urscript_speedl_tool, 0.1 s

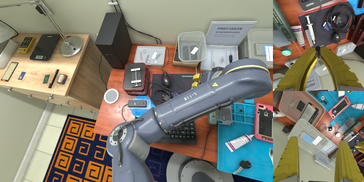R 501 376 256, 0 100 0, -92 0 -39, 110. L 165 544 220, -16 91 37, -95 -25 20, 10. Camera 665, -18 92 35, 98 19 0

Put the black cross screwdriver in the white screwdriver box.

speedl(in_tool([0.000, 0.000, 0.000, 0.00, 0.00, 0.00]), a=5) # right
rq_move(0) # right
speedl(in_tool([-0.145, -0.179, 0.023, -0.15, 0.14, 0.05]), a=5) # left
rq_move(255) # left
